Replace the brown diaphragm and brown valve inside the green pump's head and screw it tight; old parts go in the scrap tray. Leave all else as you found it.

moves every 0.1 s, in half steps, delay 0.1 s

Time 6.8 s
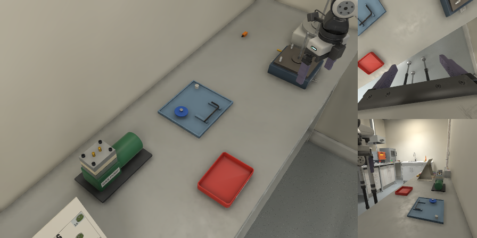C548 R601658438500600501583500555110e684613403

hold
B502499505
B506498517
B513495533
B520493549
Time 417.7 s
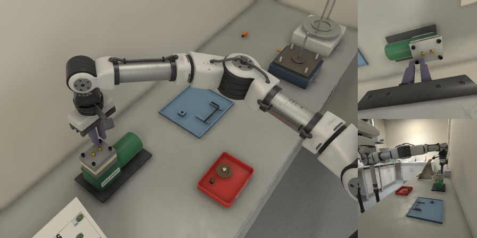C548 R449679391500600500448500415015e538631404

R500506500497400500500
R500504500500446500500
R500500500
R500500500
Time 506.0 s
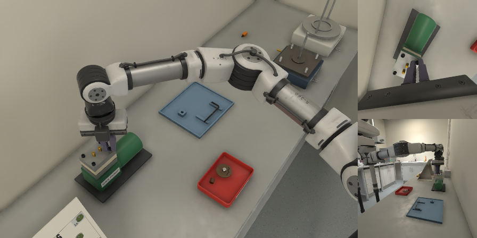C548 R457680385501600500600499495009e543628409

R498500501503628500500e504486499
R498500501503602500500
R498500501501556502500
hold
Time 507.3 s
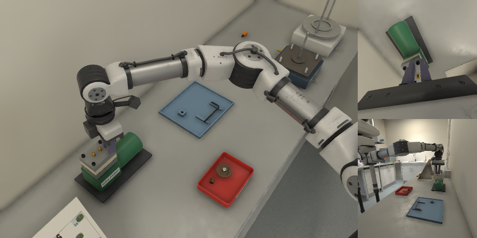C548 R457680385500600500566500425014e543626409

R500500500498372501500e500510503
R498500501497370500500
R500500500499370498500e496506498
R500500500499372498500
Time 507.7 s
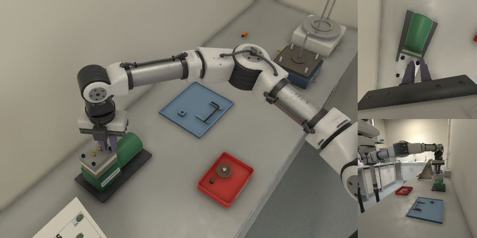C548 R456680385500600499600500503014e543628410

R500500500498372501500e501504502
R500500500498372501500
R500500500498370501500e501504502
R500500500499370498500
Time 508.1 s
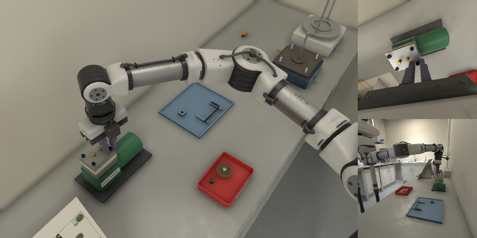C548 R457680385500600500561500579014e543629410

R500500500499370498500e499504498
R500502500497372500500
R500500500498372501500e501504502
R500500500498372501500
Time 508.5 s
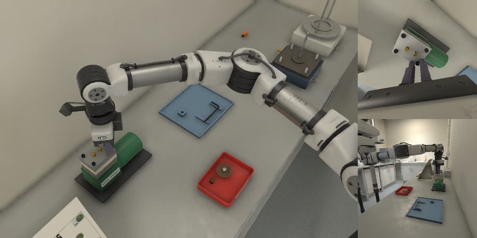C548 R457680385500600499476501597014e543631410

R500498500500370500500e500502500
R500500500499370498500
R500500500499370498500e499502498
R500502500497372500500
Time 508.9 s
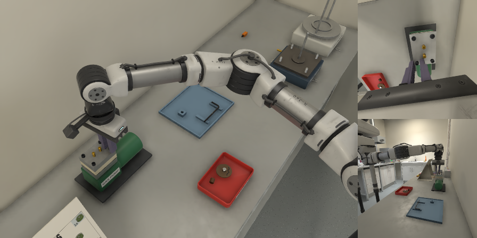C548 R457680385501600500409501542014e543632410

R500500500498372501500e501502502
R500502500498370501500
R500500500498370501500e497502500
R500500500497372500500
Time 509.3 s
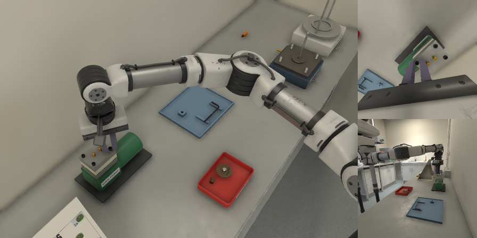C548 R457680385500600500411500455014e543633410

R500498500497372500500e500502500
R500500500498370501500
R500500500498370501500e500496500
R500502500500398500500
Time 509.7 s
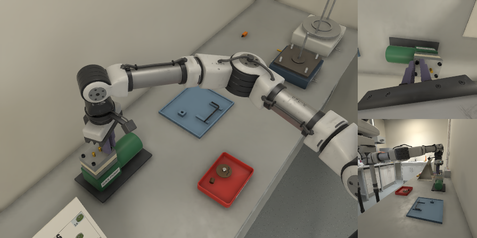C548 R456680385500600500479500402014e543634410

R500500500500446500500
hold
hold
R500500500500500500500
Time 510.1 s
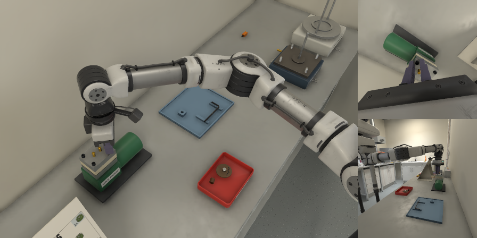C548 R457680385500600500514500401014e543634410

hold
hold
R500500500500500500486
hold
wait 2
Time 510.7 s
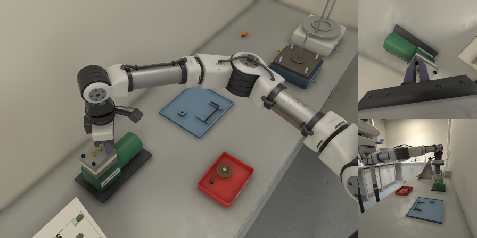C548 R457680385500600500514500401009e543634410

R500500500500508500500
R500500500500550500500
R500500500500596500500e500496500
R500500500502624499500
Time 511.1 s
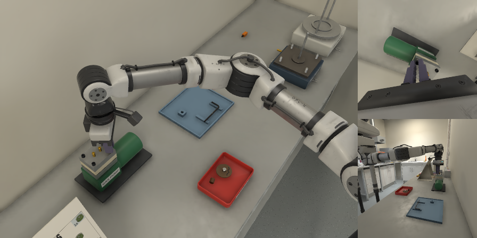C548 R457680385500600500492500400008e543634410

R500500500502628499500
R500500500503628500500e500494500
R499500498503628500500
R499500498503630500500e503492500
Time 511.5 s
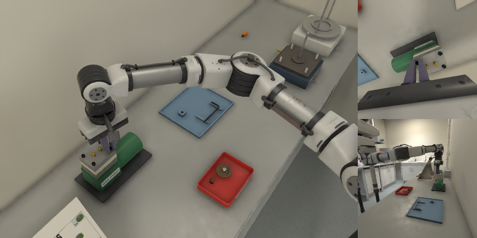C548 R457680385500600500418500443008e543634410

R499500498502630499500
R499500498502628499500e502492499
R499500498501628502500
R499500498501630502500e497494500
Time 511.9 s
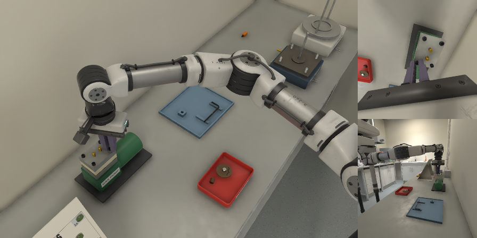C548 R457680386501600500404501528008e543633410

R497500497501630502500
R496500498503628500500e500490497
R496500498501628502500
R497500500501630502500e500494500
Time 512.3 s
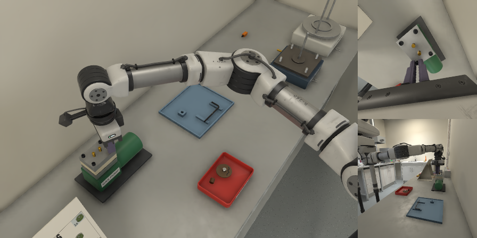C548 R457680385501600500461500592008e543632410

R497500500501630502500
R497500500501630502500e496490498
R496500501503628500500
R496500501503628500500e500488497
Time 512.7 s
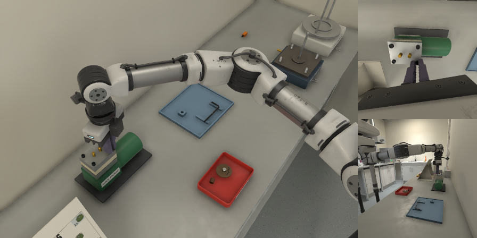C548 R457680385501600500548500588008e543631410

R496500501503630500500
R496500501503630503500e503486500
R497500503504630502500
R497500503503628500500
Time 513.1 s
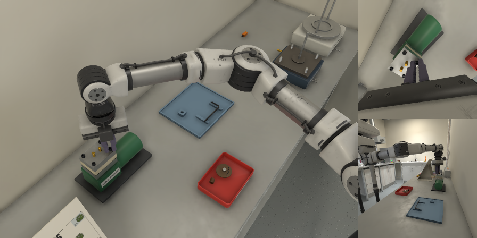C548 R457680385501600500598499517008e543629409

R498500501503630500500e502490499
R498500501503630500500
R498500501503622500500e500484497
R498500501501580502500
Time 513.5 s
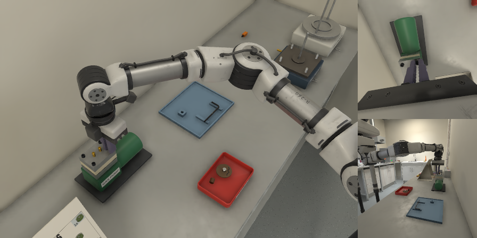C548 R457680385501600500575499434008e543627409

hold
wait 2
R498500501500500500510
R498500501500500500506
hold
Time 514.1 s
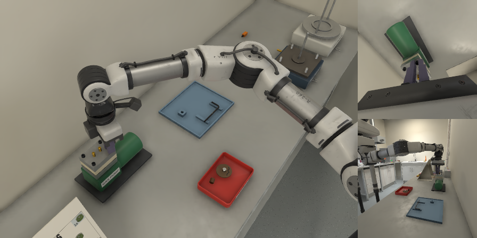C548 R457680385500600499557499418008e544626409

hold
hold
R500500500
R502500499500474500500
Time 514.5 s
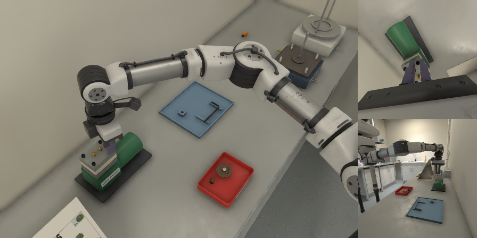C548 R456680385500600499557499418014e544626409

R502500499500426500500
R500500500500388500500e497506500
R498500501500372500500
R500500500497370500500
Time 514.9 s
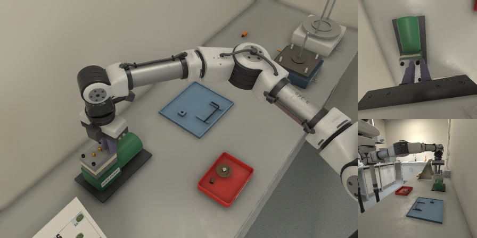C548 R456680385500600500591500459014e543627409

R502500499497370500500e498510501
R500500500497372500500
R500500500500372500500e500504500
R500500500498372501500
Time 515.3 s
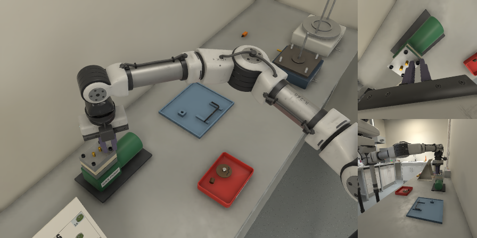C548 R457680385500600500589500545014e543629410

R500500500498370501500e498506501
R501500502499370498500
R500500500499370498500e499504498
R500500500497372500500
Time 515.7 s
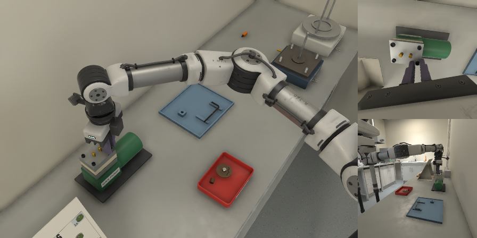C548 R457680385500600500520500598014e543631410

R500500500498372501500e501502502
R500500500498372501500
R500500500500370500500e496502498
R500500500499370498500
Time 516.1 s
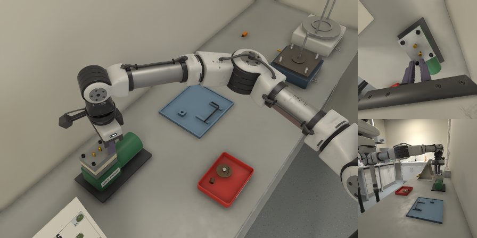C548 R457680385500600500437500577014e543632410

R500502500499370498500e499502498
R500502500497372500500
R500500500498372501500e501500502
R500500500498370501500
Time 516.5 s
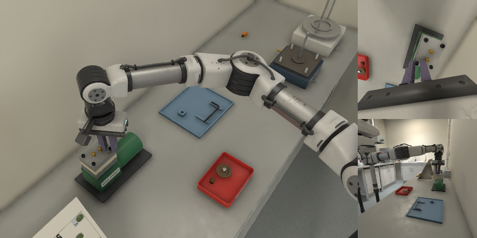C548 R457680385501600500400501499014e543633410

R500498500498370501500e497500500
R500500500497372500500
R500500500497372500500e500502500
R500500500498370501500
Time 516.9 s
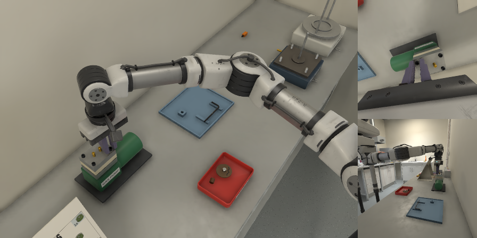C548 R457680385500600500438500421014e543634410

R500500500498370501500e500498500
R500500500500398500500
R500500500500446500500
hold
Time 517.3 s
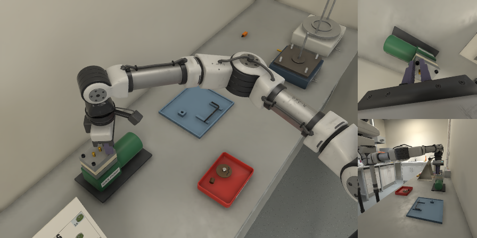C548 R457680385500600500511500401014e543634410

hold
hold
R500500500500500500486
hold
hold
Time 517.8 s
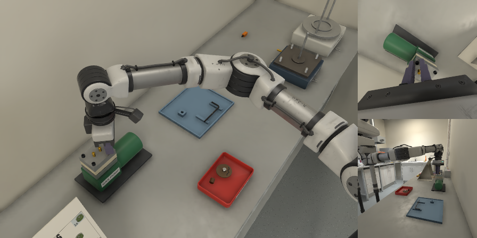C548 R457680385500600500514500401014e543634410

R500500500
hold
hold
R500500500500526500500
R500500500500574500500e497500500
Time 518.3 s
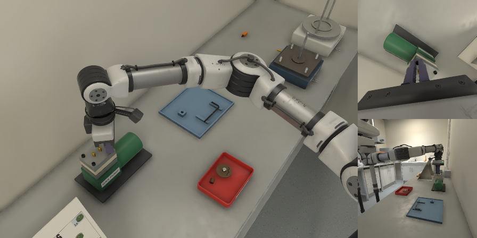C548 R457680385500600500513500401009e543634410

R500500500502612499500
R500500500502628499500e499494498
R500500500502630499500
R500500500503628500500e503492500
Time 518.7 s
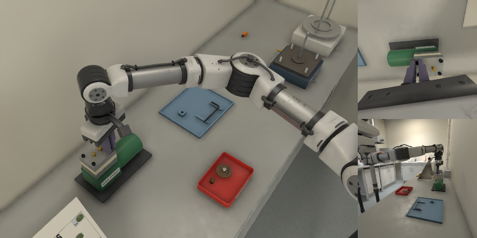C548 R457680385500600500441500419009e543634410

R499500498503628500500
R499500498503628500500e499490498
R499500498502630499500
R499500498500630500500e500494500
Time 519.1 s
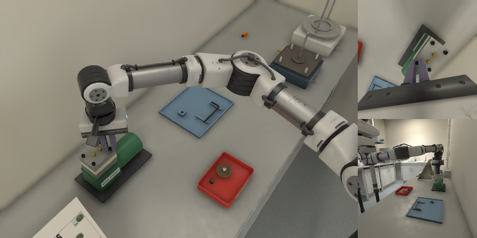C548 R457680385500600500400500495009e543633410

R499500498501630502500
R499500498503628500500e499494498
R497500500503628500500
R497500500501628502500e500494500
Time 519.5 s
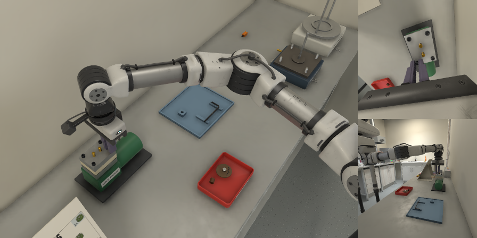C548 R457680385501600500433500575009e543632410

R497500500501630502500
R497500500501630502500e503488500
R497500500503630500500
R497500500503628500500
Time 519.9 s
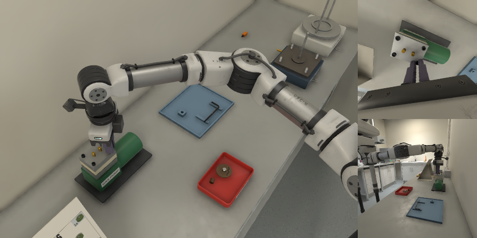C548 R457680385501600500517500599009e543631410

R497500500503628500500e502490499
R497500500501630502500
R497500500503630500500
R498500501503630500500e499492498
